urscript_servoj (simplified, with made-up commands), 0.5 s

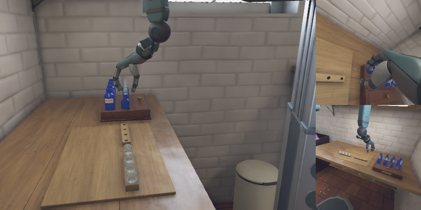R joints 4 70 115 -45 0, 522 -20 955, 5 -1 -100, 100 -7 5, 36, tips 15 22 124, 24 72 125, 7 72 125. Torso joints 947. Camera 145 840 1159, 28 -92 -28, -96 -29 0
servoj([0.0756, 1.2147, 2.0130, -0.7866, -0.0053])
rq_move(161)
set_thumb([0.015, 0.022, 0.124])
set_index([0.024, 0.072, 0.125])
set_middle([0.007, 0.072, 0.125])
set_torso([0.947])

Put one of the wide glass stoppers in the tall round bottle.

servoj([-0.1995, 1.2520, 2.0991, -0.9076, -0.0004])
